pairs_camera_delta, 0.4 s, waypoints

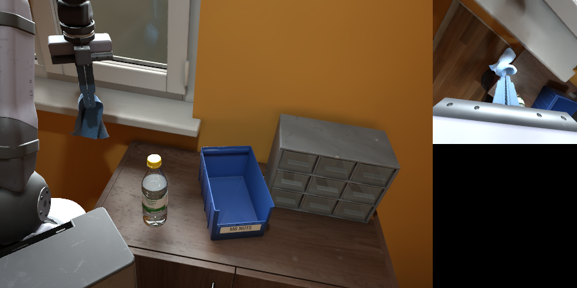R -319 -106 851, -11 77 63, 92 -16 36, 2. Camera 738, 10 -78 -62

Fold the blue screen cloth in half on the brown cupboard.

position x=+60 y=+38 z=+6 rotation rx=+3.0 ry=-22.8 rz=-18.8 grip=-2
